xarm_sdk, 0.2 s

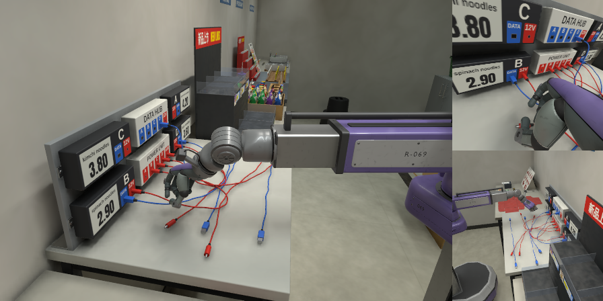R 759 -187 928, 42 16 -89, 30 -95 -3, 7, tips 17 29 104, 18 66 105, 6 36 87, -9 32 78, -18 32 70. Base. Camera 758 489 1354, -19 -90 -39, -98 20 2
arm.set_servo_cartesian([759.5, -186.8, 928.3, -177.8, -26.9, 16.3])
arm.set_gripper_position(65)
arm.move_thumb(17.5, 29.0, 104.1)
arm.move_index(17.9, 66.3, 105.1)
arm.move_middle(6.3, 35.9, 86.8)
arm.move_ring(-8.7, 31.6, 78.3)
arm.move_little(-18.3, 32.2, 70.0)
base.move(0.0, 0.0, 0.0)

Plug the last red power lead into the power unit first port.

arm.set_servo_cartesian([740.6, -168.7, 927.4, -177.8, -26.8, 25.8])
arm.set_gripper_position(67)
arm.move_thumb(17.2, 29.4, 104.1)
arm.move_index(17.9, 66.0, 105.0)
arm.move_middle(6.1, 35.8, 87.0)
arm.move_ring(-8.7, 31.4, 77.9)
arm.move_little(-18.1, 32.4, 70.5)
base.move(0.2, 0.0, 0.0)
